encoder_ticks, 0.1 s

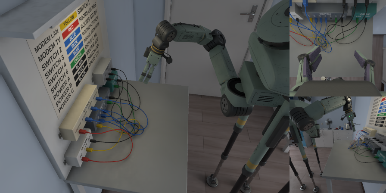R joints 76 112 -57 111 109 -96 46, 664 -79 286, 36 -1 -93, -1 -100 1, 96. Torso joints 602. Base. Camera 530 758 894, 12 -74 -67, -99 -16 0
2907,3325,1404,3316,3285,961,2567,96,602,0,0,2048

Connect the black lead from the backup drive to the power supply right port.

2936,3329,1455,3390,3325,961,2631,120,602,0,0,2048
